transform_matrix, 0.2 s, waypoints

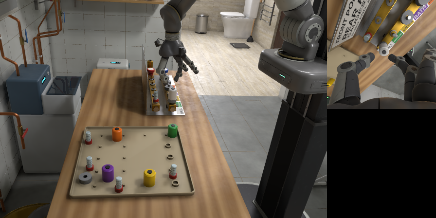R 479 -224 169, -4 2 -100, -91 -40 3, 38, tips 0 -32 176, 30 119 162, 0 30 178, -30 125 157. Base. Camera 891 944 677, -28 -84 -47, -96 28 6
matrix: 0.403 -0.914 -0.043 0.479 -0.914 -0.404 0.020 -0.224 -0.035 0.031 -0.999 0.169; gripper: 0.038; thumb: 0.000 -0.032 0.176; index: 0.030 0.119 0.162; middle: 0.000 0.030 0.178; ring: -0.030 0.125 0.157
base: 0.000 0.000 0.000

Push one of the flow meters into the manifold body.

matrix: 0.530 -0.846 -0.056 0.494 -0.846 -0.532 0.030 -0.172 -0.055 0.032 -0.998 0.165; gripper: 0.039; index: 0.030 0.122 0.159
